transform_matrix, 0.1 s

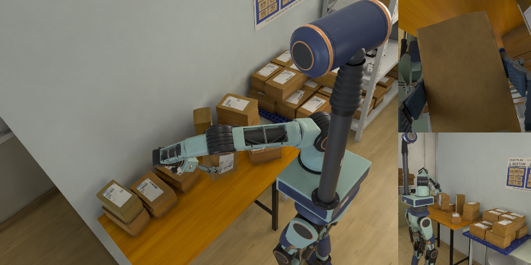R 436 191 936, -20 -76 -62, 97 -26 0, 105. Base. Camera -335 748 2027, 60 -41 -68, -67 -72 -16
matrix: 0.158 0.967 -0.202 0.436 0.603 -0.256 -0.756 0.191 -0.782 -0.002 -0.623 0.936; gripper: 0.105
base: 0.000 0.000 0.000

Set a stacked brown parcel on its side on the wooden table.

matrix: 0.159 0.966 -0.203 0.435 0.597 -0.258 -0.759 0.191 -0.786 -0.001 -0.618 0.938; gripper: 0.099
